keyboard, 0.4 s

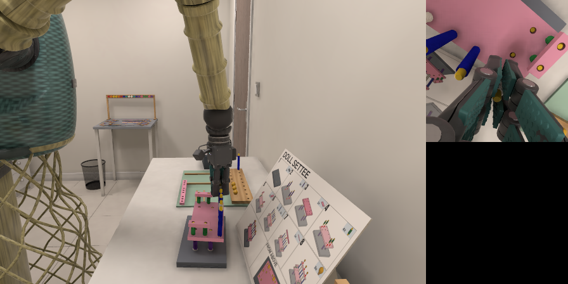R 22 351 786, 2 100 0, -30 1 95, 4. Base. Camera 493, 0 25 97, 100 0 0

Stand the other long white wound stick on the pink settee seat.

> a1 i1 e42 l1 x3
